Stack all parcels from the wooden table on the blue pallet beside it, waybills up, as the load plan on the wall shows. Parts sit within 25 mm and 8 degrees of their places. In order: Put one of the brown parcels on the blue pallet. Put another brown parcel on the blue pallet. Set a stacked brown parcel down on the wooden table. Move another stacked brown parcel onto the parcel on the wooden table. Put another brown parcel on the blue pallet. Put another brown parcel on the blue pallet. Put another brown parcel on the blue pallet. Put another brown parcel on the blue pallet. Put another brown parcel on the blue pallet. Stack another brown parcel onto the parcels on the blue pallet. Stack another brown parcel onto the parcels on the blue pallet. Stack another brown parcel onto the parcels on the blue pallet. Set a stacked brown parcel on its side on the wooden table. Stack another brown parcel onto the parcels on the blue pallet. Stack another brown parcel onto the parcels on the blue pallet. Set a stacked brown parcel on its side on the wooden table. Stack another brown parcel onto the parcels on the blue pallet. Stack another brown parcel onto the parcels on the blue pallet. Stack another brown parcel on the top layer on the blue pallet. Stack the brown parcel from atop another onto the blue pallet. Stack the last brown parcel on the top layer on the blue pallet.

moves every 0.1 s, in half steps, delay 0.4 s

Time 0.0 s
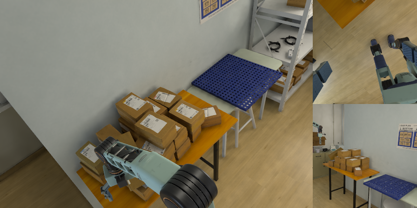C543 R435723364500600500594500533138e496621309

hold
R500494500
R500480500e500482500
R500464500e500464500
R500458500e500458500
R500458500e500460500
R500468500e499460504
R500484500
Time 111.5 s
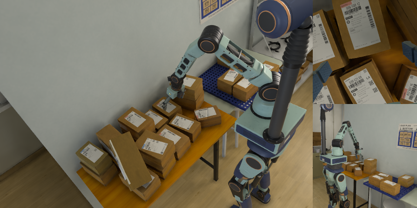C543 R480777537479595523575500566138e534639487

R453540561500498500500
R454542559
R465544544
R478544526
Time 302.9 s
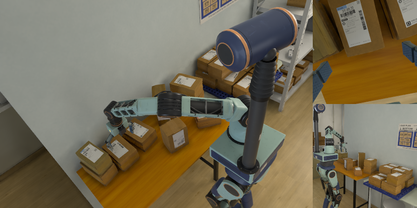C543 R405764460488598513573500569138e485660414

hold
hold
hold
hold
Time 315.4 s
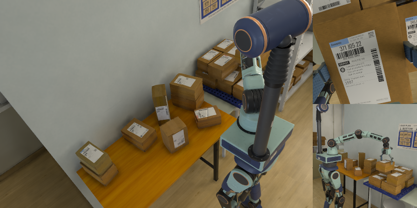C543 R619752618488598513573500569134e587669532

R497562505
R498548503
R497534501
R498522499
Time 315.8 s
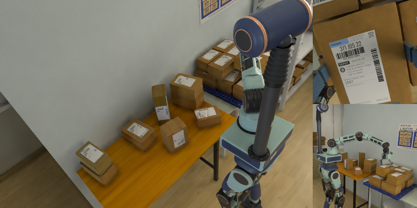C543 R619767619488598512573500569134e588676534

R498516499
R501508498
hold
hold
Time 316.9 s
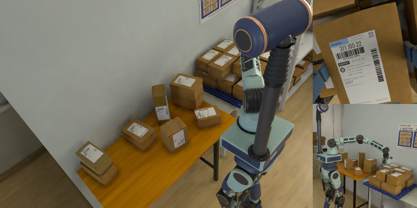C543 R618780620487598512573501569134e589685536

hold
R500500500500500500510
hold
R500498500501500498500
R499498497505500496500
R499494497507500492500
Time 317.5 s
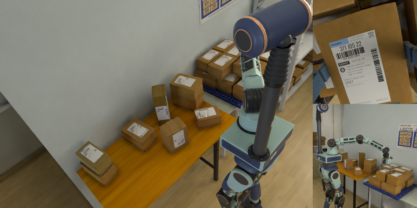C543 R618780620487598512573501569134e590685536

R498490499507500492500
R500488500507500492500
R498488499507500492500
R500486500507500492500
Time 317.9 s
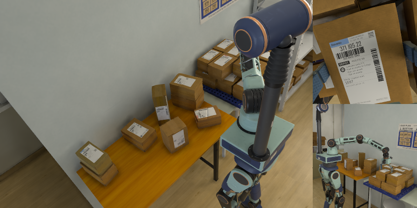C543 R618780620489598514573499569138e588683536

R502488501506500494500
R507490504503500495500
R512494511502500497500
R514498515
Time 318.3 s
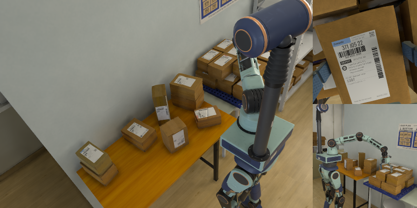C543 R618777620494598519572491568138e582676535

R513500510
R507500504
hold
hold
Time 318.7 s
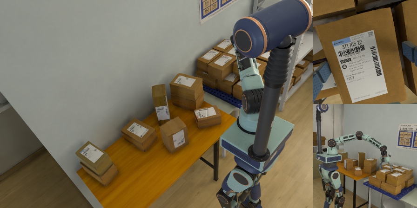C543 R619775621498598522572486568138e581674534

R498484499
R496466495
R491442492
R484430488
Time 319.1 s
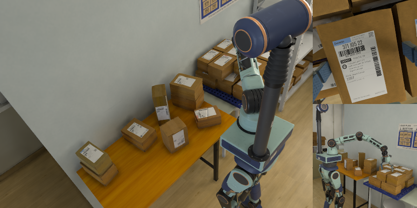C543 R620775622498598522572486568138e582676535

R455444470498500499500
R425468450496498500500e430438469
R409482438e421440464
R409490438496498500500
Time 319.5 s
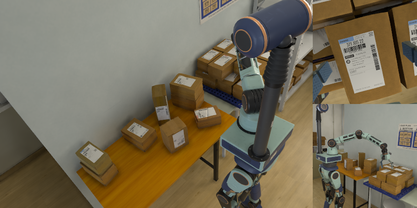C543 R619764621498597523572486568138e580667532

R410494437
R409494438494498499500
R405494436
R409494438495498501500e443464451
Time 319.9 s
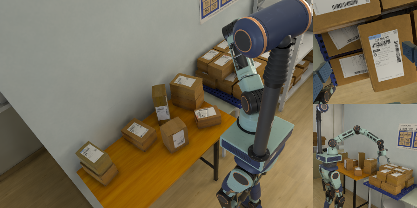C543 R603759610498598521571486569138e568656526

R411494438495498501500
R410494439494498499500
R407494437
R409492438496498500500
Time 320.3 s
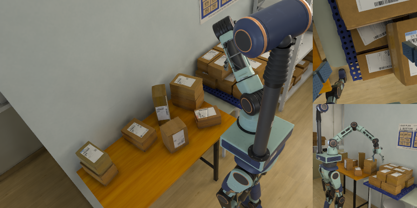C543 R583757597498598519570487570138e555645515

R412492440495498501500
R412494440e459486447
R410494439496498500500
R409494438494498499500
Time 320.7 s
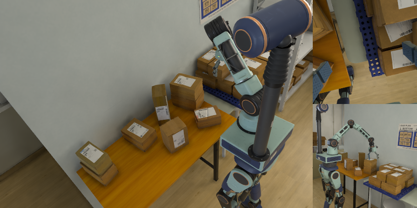C543 R563756583499599517569489571138e544638503

R409494438
R410494439496498500500
R411492438496498500500
R412492440495498501500e472498449
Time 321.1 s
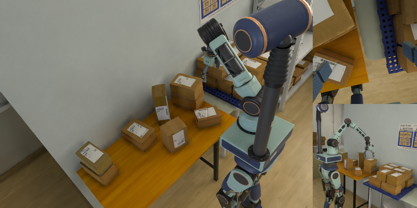C543 R543754570499599514569491572138e535633491

R412494440495498501500
R409494438496498500500
R409492438496498500500
R410492439496498500500
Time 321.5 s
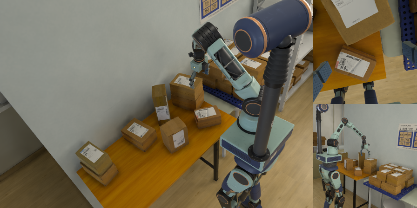C543 R524752556499599512568492573138e529631478

R412494440e477508457
R410494439497498501500e477512457
R410494437496498500500e476514461
R410494437496498500500e479514465
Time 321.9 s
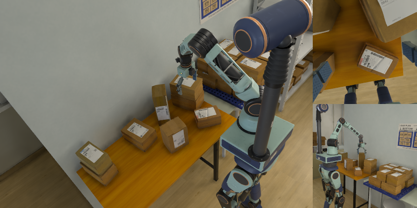C543 R504751542499600509567494574138e523631467

R410494439496498502500e478516469
R410494439496498502500e477520471
R410492439496498500500e476522473
R410494437496498500500e475524476
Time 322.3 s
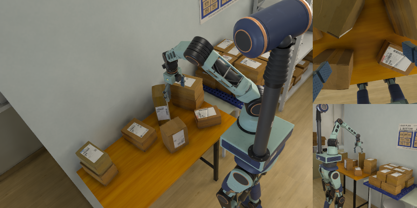C543 R484749529500600507566495575138e518634458

R412496440497498501500e475526479
R410502439497498501500e472532481
R414516441496498500500e467542486
R417534443
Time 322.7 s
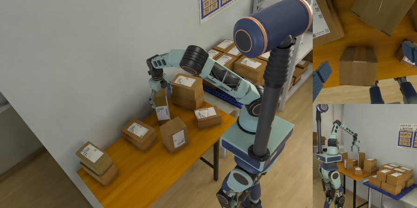C543 R464748515500600504565497576138e513638451

R428558452496498502500
R445576464
R463590476
R477592487499498502500
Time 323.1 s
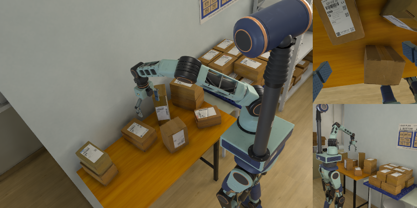C543 R444750502501600502564498576138e506646446

R490574494e478544501
R498550499
R499524502
R500508500
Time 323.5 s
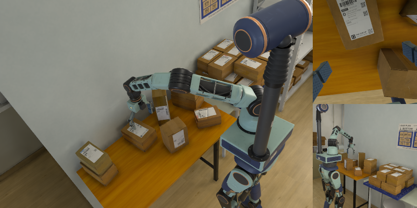C543 R434767494501600501564499577138e498658446

hold
hold
R489510512499500502500
R474524525495502504500
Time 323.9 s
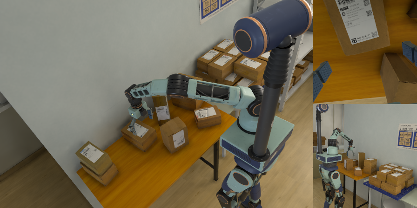C543 R433777494500600500563500577138e494666447

R458542541493502505500
R449552549492500507500
R454554545493500508500
R462552534494500506500
